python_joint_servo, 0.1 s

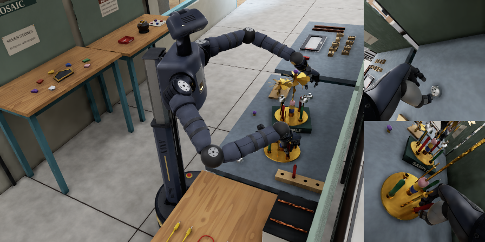R joints 51 46 -55 94 81 -60 -36, 560 -169 58, 10 -1 -100, 35 93 2, 8, tips 14 34 124, 23 56 125, 6 58 125, -10 43 56, -22 42 51. L joints 90 50 -108 74 59 -54 70, 676 401 80, 0 0 -100, -87 -49 0, 23, tips 15 -21 125, 15 -73 126, 7 -44 74, -10 -41 66, -21 -40 59. Torso joints 724. Base. Camera 503 -1385 1103, -28 76 -58, 96 27 -11
right.servo_j([0.886, 0.795, -0.966, 1.638, 1.408, -1.054, -0.626])
right.gripper.move(0.008)
right.move_thumb(0.014, 0.034, 0.124)
right.move_index(0.023, 0.056, 0.125)
right.move_middle(0.006, 0.058, 0.125)
right.move_ring(-0.010, 0.043, 0.056)
right.move_little(-0.022, 0.042, 0.051)
left.servo_j([1.567, 0.869, -1.885, 1.295, 1.024, -0.940, 1.222])
left.gripper.move(0.023)
left.move_thumb(0.015, -0.021, 0.125)
left.move_index(0.015, -0.073, 0.126)
left.move_middle(0.007, -0.044, 0.074)
left.move_ring(-0.010, -0.041, 0.066)
left.move_little(-0.021, -0.040, 0.059)
torso.move(0.724)
base.move(0.000, 0.000, 0.000)

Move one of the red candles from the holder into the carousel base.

right.servo_j([0.890, 0.793, -0.965, 1.634, 1.416, -1.061, -0.637])
right.gripper.move(0.021)
right.move_thumb(0.015, 0.027, 0.124)
right.move_index(0.023, 0.067, 0.125)
right.move_middle(0.006, 0.066, 0.125)
right.move_ring(-0.010, 0.041, 0.059)
right.move_little(-0.021, 0.040, 0.053)
left.servo_j([1.566, 0.869, -1.885, 1.294, 1.024, -0.940, 1.222])
left.move_thumb(0.016, -0.021, 0.125)
left.move_middle(0.007, -0.044, 0.073)
